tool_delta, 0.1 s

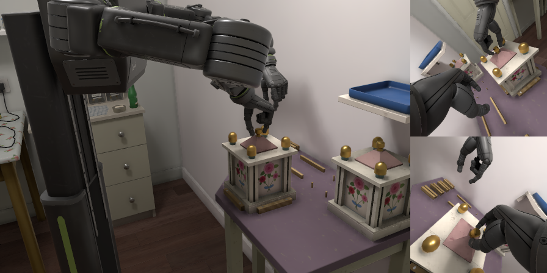R 122 355 898, 0 100 0, 91 0 40, 14, tips 13 21 104, 13 58 105, 6 37 55, -9 36 48, -18 35 44. L 181 334 1048, 0 100 0, -36 0 93, 19, tips 13 -17 104, 13 -62 105, 5 -36 62, -8 -34 56, -18 -33 50. Base. Camera 555, -2 37 93, 100 6 0

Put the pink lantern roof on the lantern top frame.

R500500500500500500502t500499500i500500500m499500506r500498505l501498505 L500500500500500500501t501500500i500500500m500500500r500500499l500500500 B500500500
